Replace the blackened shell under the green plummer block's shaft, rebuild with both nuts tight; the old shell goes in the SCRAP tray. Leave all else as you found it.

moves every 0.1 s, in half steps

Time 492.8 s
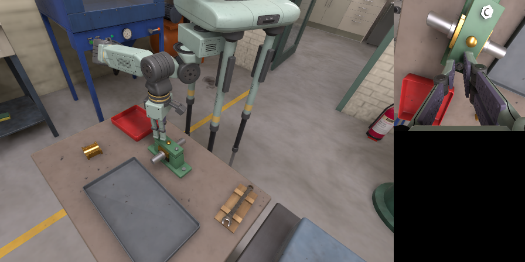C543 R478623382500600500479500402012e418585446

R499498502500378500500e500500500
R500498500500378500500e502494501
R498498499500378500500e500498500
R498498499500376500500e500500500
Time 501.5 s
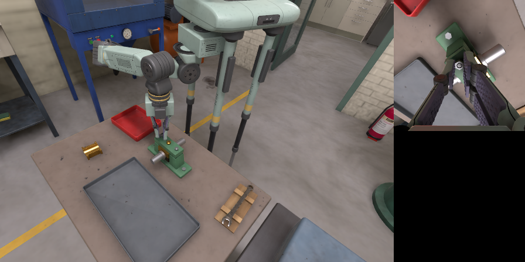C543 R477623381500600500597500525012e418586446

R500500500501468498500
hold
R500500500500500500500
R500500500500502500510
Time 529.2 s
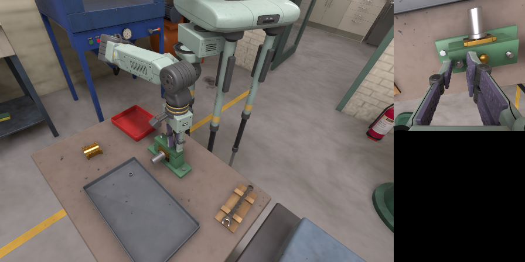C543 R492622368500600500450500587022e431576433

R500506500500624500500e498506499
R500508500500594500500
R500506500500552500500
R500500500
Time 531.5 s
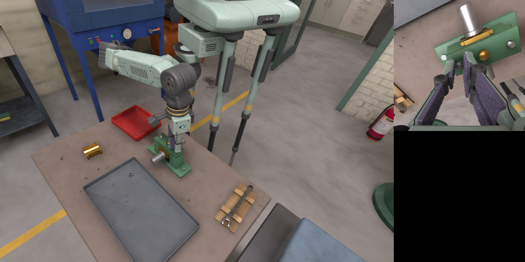C543 R492623368500600500451500587012e430582431

R499500502500378500500
R499500502500376500500e499512494
R499500502500380500500e500498500
R499500502500378500500e500492503
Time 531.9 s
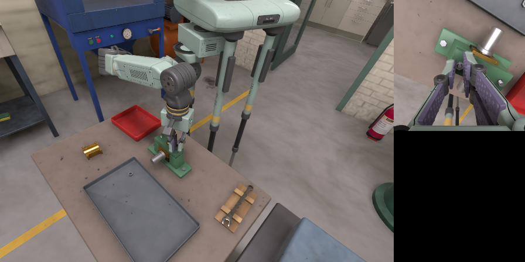C543 R492623368500600499402500519012e429585429

R499500502502378501500
R500500500502378501500e502496501
R500500500500376500500
R500500500500378500500e499494504
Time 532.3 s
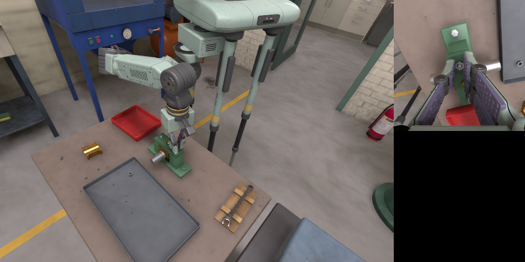C543 R492623368500600500422500438012e430585429

R500500500500376500500e500500500
R500498500500378500500e500494503
R500498500500380500500e500500500
R500498500500378500500e500506497
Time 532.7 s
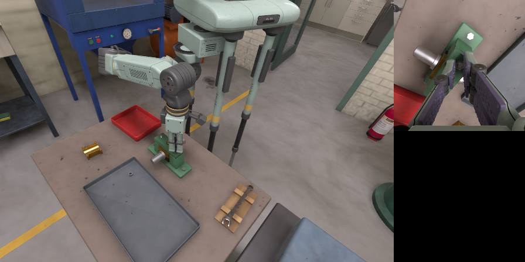C543 R492623368500600500498500400012e430585429

R500498500500378500500e500498500
R500498500500380500500
R500498500500376500500e502494501
R500498500500378500500
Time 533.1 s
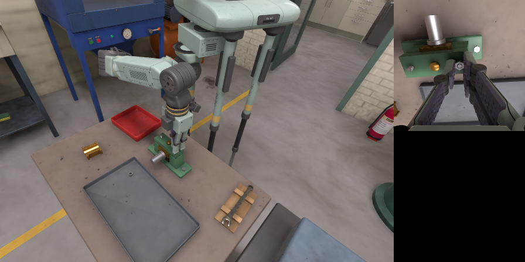C543 R492623368500600500574500433012e429586429

R500498500500376500500e499494504
R500498500500378500500e502496501
R500498500500378500500
R500498500500406500500
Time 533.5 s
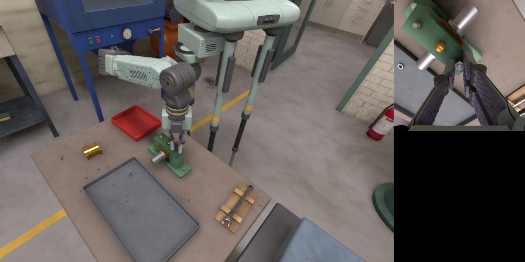C543 R492623368500600500599500514012e430587429

R502500501500450500500
hold
hold
hold
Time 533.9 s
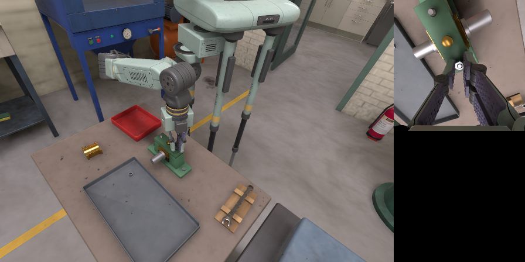C543 R492623368500600500593500536012e430588428

R500500500500500500510
hold
hold
hold
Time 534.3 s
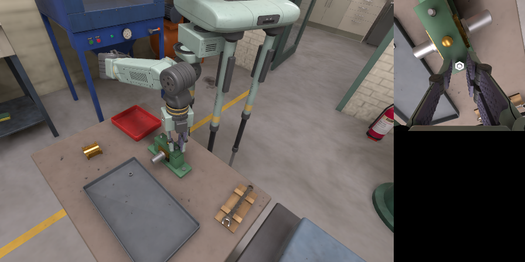C543 R492623368500600500593500536022e430588428

R500500500
hold
R500498500500526500500
R500494500500572500500
R500492500500608500500
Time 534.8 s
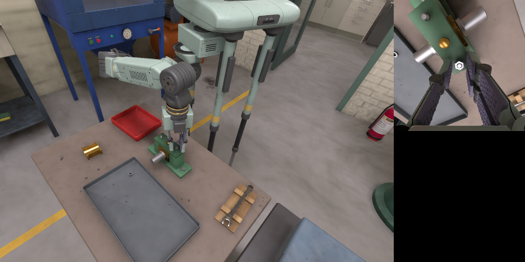C543 R492623368500600500599500514022e430586429

R500494500500620500500
R500498500500624500500
R500500500500624500500
R500500500500622500500e505470514
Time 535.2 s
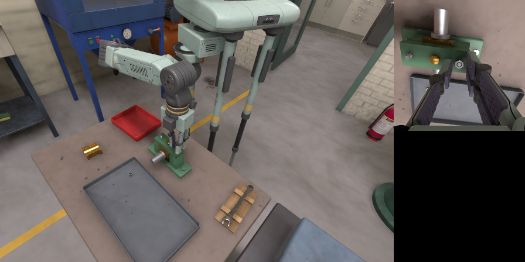C543 R492622368500600500576500434022e431578432

R500500500500624500500e501484508
R500500500501620498500e499496504
R500500500500622500500e499498502
R500500500500620500500e497508498
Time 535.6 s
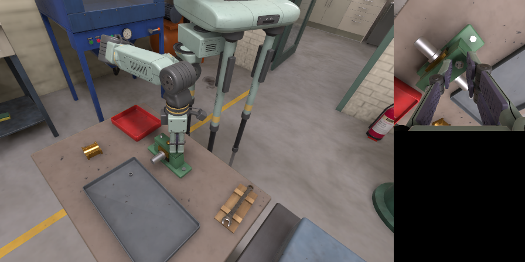C543 R492622368500600501499501400022e431576433

R500500500500624500500e499498502
R500500500500624500500e499502502
R500498500500624500500e502492504
R500500500500620500500e498504499
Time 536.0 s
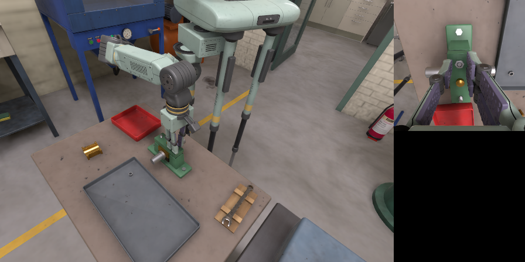C543 R492622368500600500422501437022e431576433

R500500500500622500500e499498502
R500502500500624500500e500506497
R500500500500622500500e502496501
R500500500500622500500e501502498
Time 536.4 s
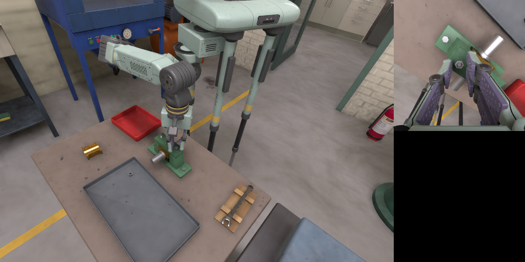C543 R492622368501600500402501519022e431576433

R500498500500622500500e501500498
R500500500502622501500e500504497
R500500500500620500500e500498500
R500504500500622500500e500500500
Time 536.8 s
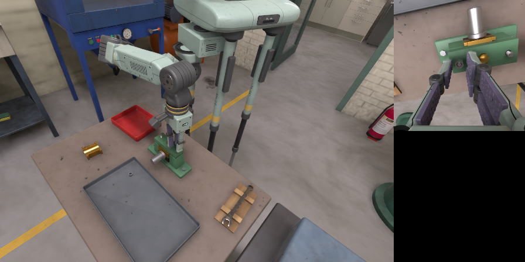C543 R492622368500600500452500588022e431576433

R500506500500622500500
R500508500500598500500e504482508
R500504500500552500500
hold
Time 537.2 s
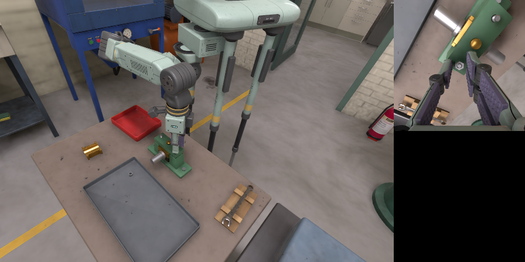C543 R492623368500600500515500599022e431574434

hold
hold
R500500500500500500488
hold
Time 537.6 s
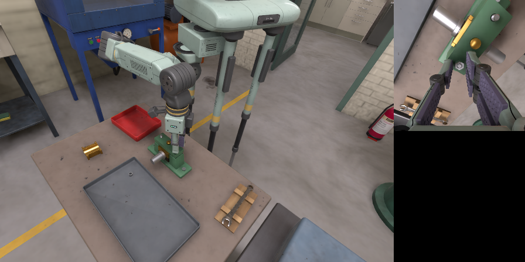C543 R492623368500600500515500599018e431574434

hold
hold
hold
hold
R500500500500474500497
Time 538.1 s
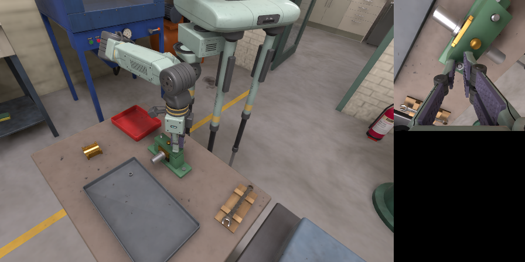C543 R492623368500600500515500599012e431574434

R500500500500428500500
R500500500500392500500
R500500500500378500500
R500500500500378500500e494544481
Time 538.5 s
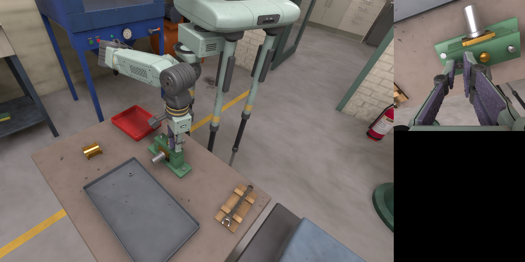C543 R492623368500600500444500583012e430580432

R500500500500378500500
R500500500500376500500e497524490
R500500500500378500500e498506499
R500498500500378500500
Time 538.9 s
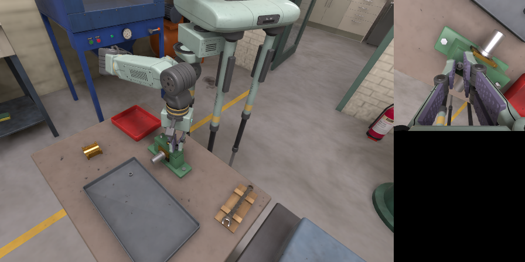C543 R492623368500600500400500509012e430585429

R500498500500378500500e499498502
R500498500498378499500e498498503
R500498500498378499500e497492508
R498498499500378500500
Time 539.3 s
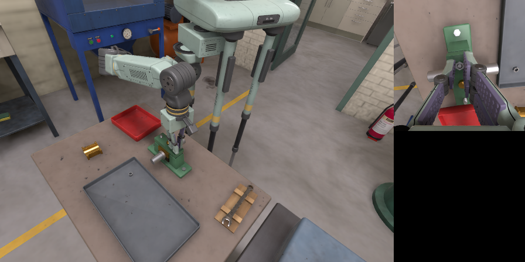C543 R492623368500600500429500430012e430585429

R500498500500380500500e500492503
R500498500500378500500
R500498500500378500500e500494503
R500498500500380500500e502496501
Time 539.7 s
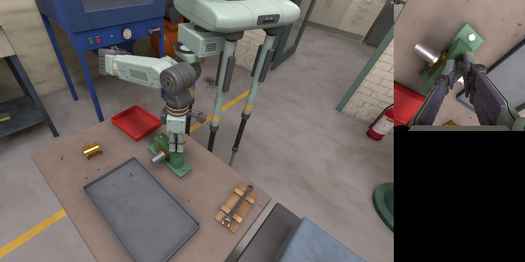C543 R492623368500600500507500400012e430585429

R500498500500380500500e499500502
R500498500500376500500e500500500
R500498500500378500500e500506497
R500498500500378500500e500494503
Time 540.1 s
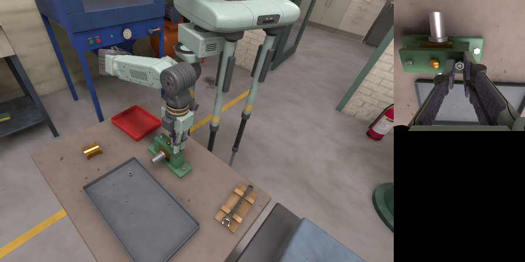C543 R492623368500600500581500441012e430586429

R500498500500378500500e500500500
R500498500500378500500e499492504
R500498500501378498500e498506499
R500498500500404500500
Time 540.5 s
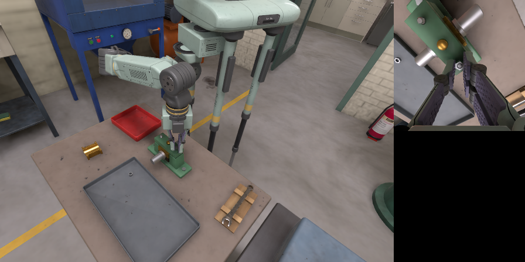C543 R492623368500600500597500523012e430585429

R500500500500452500500
hold
hold
R500500500500500500510
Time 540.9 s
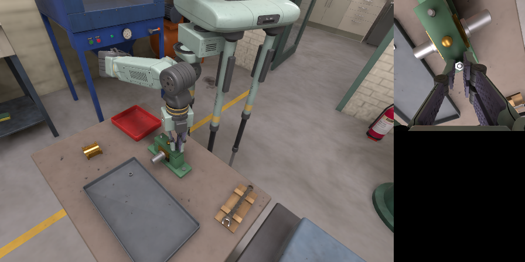C543 R492623368500600500594500535012e430587428

hold
hold
hold
R500498500500508500500
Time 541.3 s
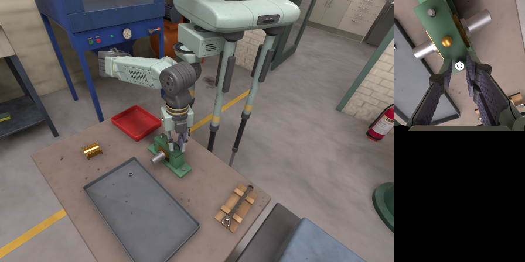C543 R492623368500600500594500535022e430587428

R502494501500548500500
R502492501500592500500
R499494502500618500500
R498498499500624500500
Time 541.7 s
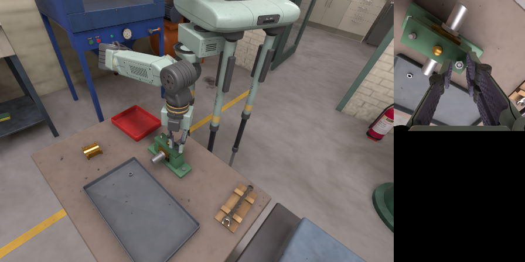C543 R492622368500600500596500471022e430582430

R500500500500624500500e507454520
R500500500500622500500e504476511
R500500500500624500500e502486507
R500500500500622500500e500502500
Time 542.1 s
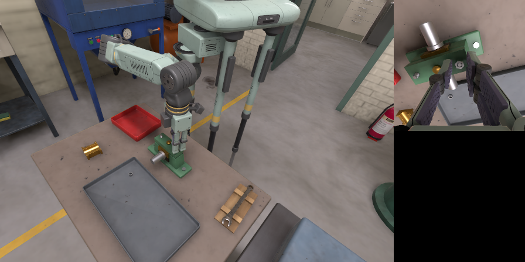C543 R492622368500600500539500408022e431576433

R500500500500622500500e499498502
R500500500500624500500e498504499
R500500500500624500500e500496503
R500500500500622500500e498504499
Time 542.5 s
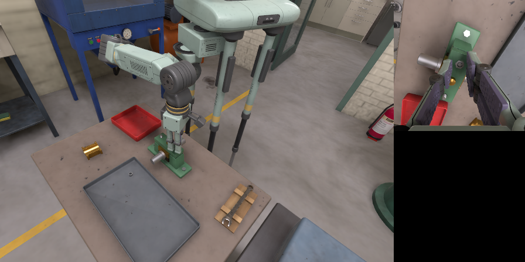C543 R492622368500600500454500411022e431576433

R500498500500624500500e498504499
R500500500500622500500e498504499
R500500500500620500500e500500500
R500500500500624500500e502496501
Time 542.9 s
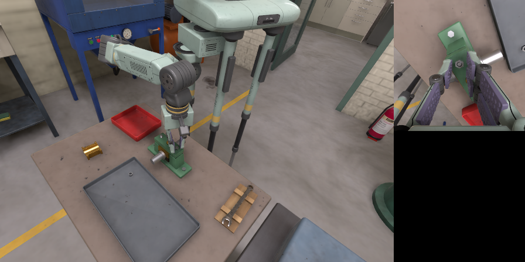C543 R492622368500600500402500478022e431576433

R500500500500622500500e502498501
R500500500500624500500e502498501
R500500500500622500500e500504497
R500500500502624501500e500498500
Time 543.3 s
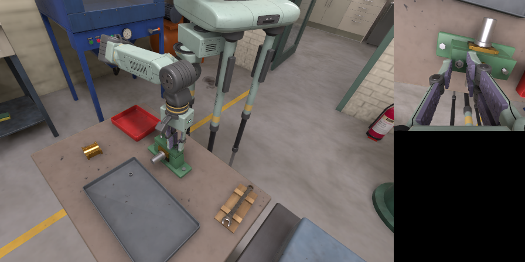C543 R492622368501600500421500562022e431576433

R500500500502622501500e500502497
R500500500500620500500e502496501
R504506498500620500500e500506497
R506508499500616500500e504498498
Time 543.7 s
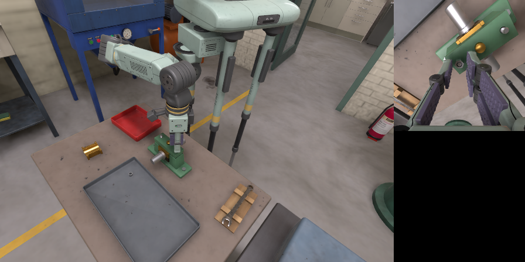C543 R492622368501600500495500600022e431576433

R506506499500574500500e503496500
hold
hold
hold
R500500500500500500486
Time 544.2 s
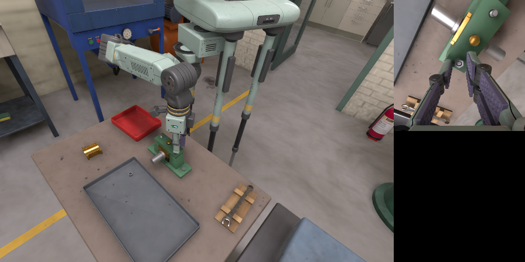C543 R493623368501600500518500598022e431575433

hold
hold
hold
hold
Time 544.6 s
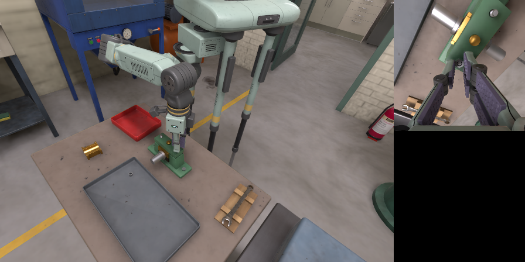C543 R493623368501600500518500598012e432575433

hold
hold
hold
R500500503500476500500
R500500503500432500500
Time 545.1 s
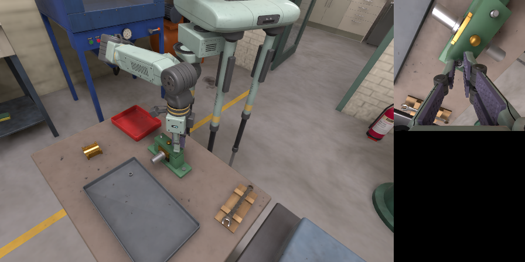C543 R493623368501600500513500599012e431576433

R499500504500398500500
R499500504500386500500
R499500504500386500500e495538484
R498500503500386500500
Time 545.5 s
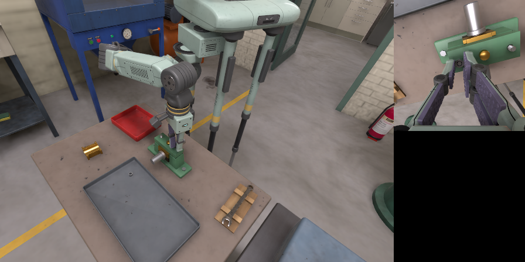C543 R493623368500600500441500581012e430583430

R498500503500384500500e498512496
R498500503500386500500
R496500502500386500500e496498505
R496500502500386500500e499500502
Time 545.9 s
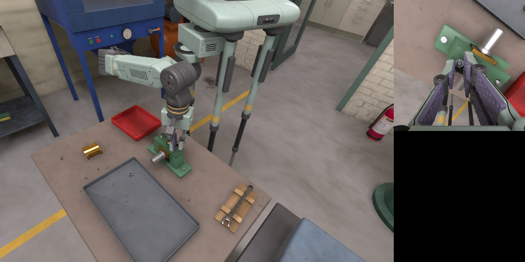C543 R492623369500600500401500511012e429585429

R496500502500386500500e500488507
R496500499500386500500
R496500499500386500500e500500500
R497500498500384500500e500498500
